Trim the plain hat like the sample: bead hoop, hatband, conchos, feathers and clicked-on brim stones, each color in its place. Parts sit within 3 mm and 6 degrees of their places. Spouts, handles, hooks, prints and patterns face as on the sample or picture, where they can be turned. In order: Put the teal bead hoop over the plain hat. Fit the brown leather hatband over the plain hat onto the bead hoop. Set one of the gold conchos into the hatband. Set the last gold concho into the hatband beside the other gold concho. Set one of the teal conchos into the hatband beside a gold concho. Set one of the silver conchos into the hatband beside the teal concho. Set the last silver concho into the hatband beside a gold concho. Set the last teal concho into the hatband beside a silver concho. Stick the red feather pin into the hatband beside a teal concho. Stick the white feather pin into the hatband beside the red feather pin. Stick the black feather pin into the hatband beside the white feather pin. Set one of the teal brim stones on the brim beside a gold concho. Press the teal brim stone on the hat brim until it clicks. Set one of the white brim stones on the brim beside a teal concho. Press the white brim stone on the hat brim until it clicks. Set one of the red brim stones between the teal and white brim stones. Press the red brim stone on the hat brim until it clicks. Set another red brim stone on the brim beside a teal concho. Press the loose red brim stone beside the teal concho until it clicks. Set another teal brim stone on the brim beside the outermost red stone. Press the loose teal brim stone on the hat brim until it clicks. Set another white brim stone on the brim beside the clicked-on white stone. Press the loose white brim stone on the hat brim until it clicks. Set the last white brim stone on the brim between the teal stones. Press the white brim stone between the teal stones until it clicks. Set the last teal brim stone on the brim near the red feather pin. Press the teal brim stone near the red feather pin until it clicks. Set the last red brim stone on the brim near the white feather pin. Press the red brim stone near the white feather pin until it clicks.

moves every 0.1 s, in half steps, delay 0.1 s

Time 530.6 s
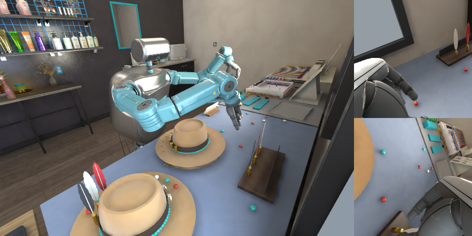C527 R561588398525594475549510587014t515526624i515567626m507543575e474561376 L585568508471591470427500569018t515477624i515430625m506457574e547575578

R508530483495486484500
R510538477494478478500
R512552471495472471500
R515562467495470466500
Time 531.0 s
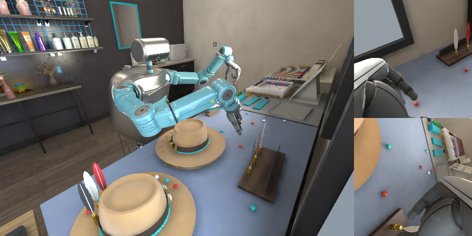C527 R563593395537590476541508591014t515526624i515567626m507543575e470566374 L585568508471591469427500569018t515477624i515430625m506457574e547575578

R516568462496468462500
R516566462498468463500
R515558467498474466500
R512546474499478472500
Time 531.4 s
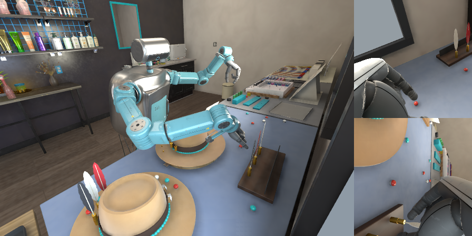C527 R567607387563576485520502598014t515526624i515567626m507543575e465578372 L585568508471591469427500569018t515477624i515430625m506457574e547575578

R509534482500484480500
R506522489501490488500
R504510495499496494500
R501504498
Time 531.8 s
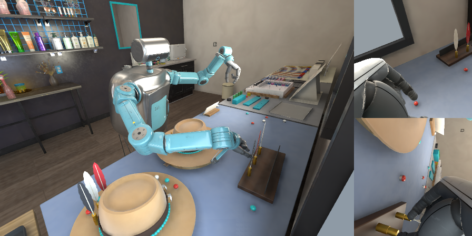C527 R570614384576565494508499600014t515526624i515567626m507543575e465586375 L585568508471591470427500569018t515477624i515430625m506457574e547575578

hold
hold
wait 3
L498500499
hold
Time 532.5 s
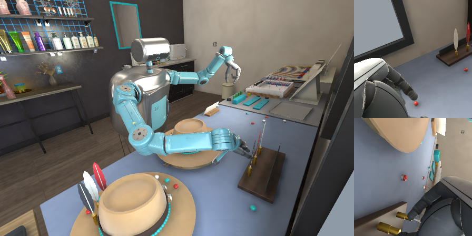C527 R570614383576564494508500600014t515526624i515567626m507543575e465586375 L585568508471591470427500569018t515477624i515430625m506457574e547575578

hold
hold
R485494493499498502500
R468486486499496502500e473486482
R445476476496494502500
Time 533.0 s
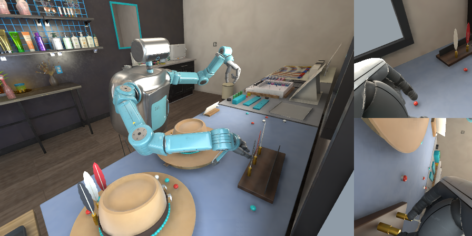C527 R569614383576565494507500600014t515526624i515567626m507543575e464586374 L585568508471591470427500569018t515477624i515430625m506457574e547575578

R429470468493492502500
R419468464493490502500
R423470466493492502500
R441476475496494502500
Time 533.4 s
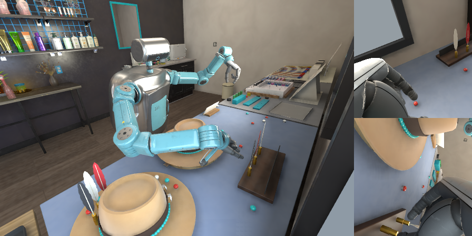C527 R555608377575566495502505600014t515526624i515567626m507543575e452582368 L585568508471591469427500569018t515477624i515430625m506457574e547575578

R462484484496496502500
R482494491
R494498498500498500500
hold
